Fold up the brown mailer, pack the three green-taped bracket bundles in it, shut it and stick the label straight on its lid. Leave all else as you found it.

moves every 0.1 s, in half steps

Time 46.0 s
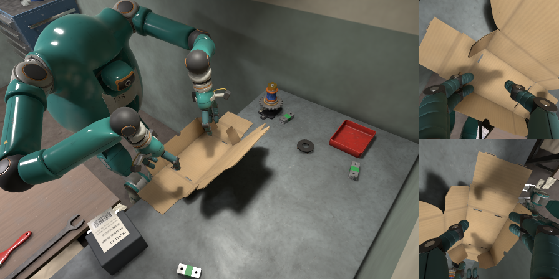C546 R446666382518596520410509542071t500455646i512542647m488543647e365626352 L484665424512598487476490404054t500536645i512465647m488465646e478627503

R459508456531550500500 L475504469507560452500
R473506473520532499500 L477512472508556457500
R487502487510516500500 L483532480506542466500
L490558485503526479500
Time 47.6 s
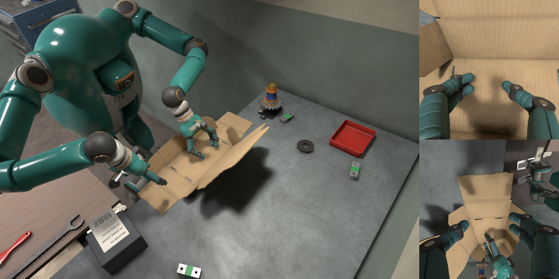C546 R439668375526592530425500566071t500455646i512542647m488543647e352626351 L479687416538589477435509425049t500531644i512465647m488465646e474635501

R505496496 Lt500512503
R507496496 L505532506t500512503
Lt500513503
Lt500514503
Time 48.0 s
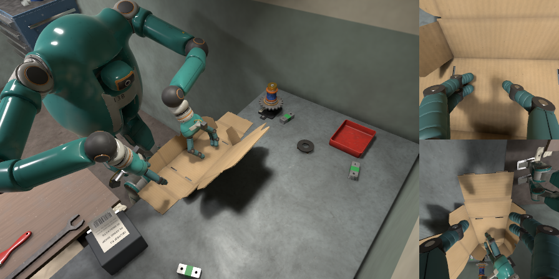C546 R440667375526592530425500566071t500455646i512542647m488543647e352626351 L479687416538589477435509425050t500532645i512465647m488465646e474635501

Lt500515503
hold
Rt500498500i500503500m500502500 Lt500516503
Rt500485500i500516500m500515500
Rt500463494i500536496m500536496 Lt500517502
Rt500454485i500550485m500544490
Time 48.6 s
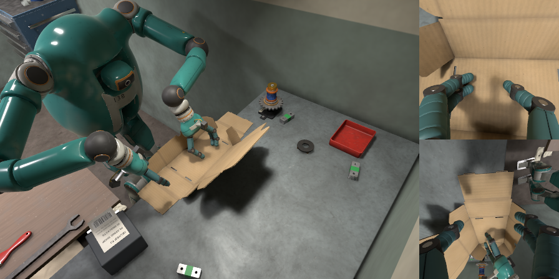C546 R440667375526592530425500566104t500439646i512559647m488560647e352626351 L479687416538589477435509425051t500533645i512465647m488465646e474635502

Rt500462483m500538486 Lt500517502
Rt500478486i500525486m500525485 Lt500517502
Rt500489492i500512492m500514490
Rm500507494
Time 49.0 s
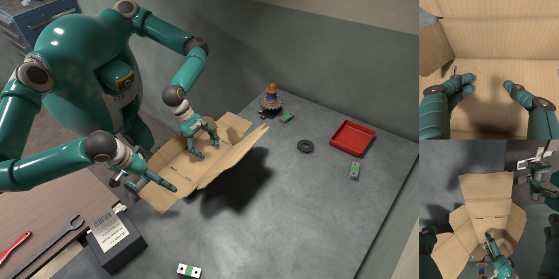C546 R440667375526592530425500566126t500404631i512600630m488599631e352626351 L479687417538589477435509425052t500534645i512465647m488465646e474635502

hold
Rt500498497
R503506495500498500500
R505520493500494500500 Lt500517501
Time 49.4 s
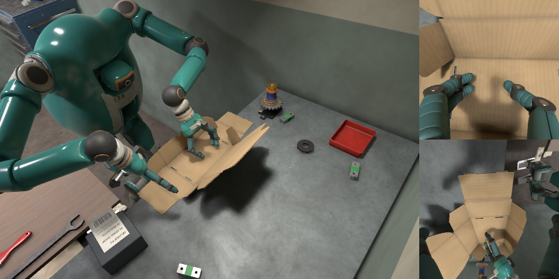C546 R440667375526592530424500565126t500398626i512602629m488602629e352626351 L479687417538589477435509425052t500534645i512465647m488465646e474635502

R506536492500490500500
R510550490500486500500
R510560487500484500500
R511564488500484500500 Lt500516502
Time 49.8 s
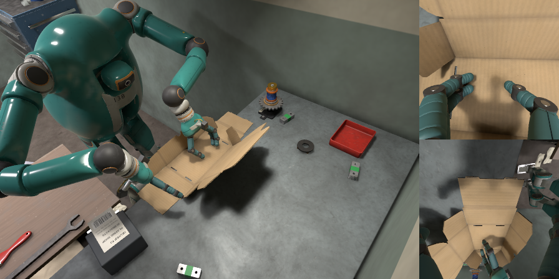C546 R441677374522592532418500557126t500399626i512602629m488602629e354631352 L479687417538589477435509425053t500535644i512465647m488465646e474635502

R512560493500484500500
R517552504500488500500
R517544517500494500500 Lt500515502
R513528531502502499500
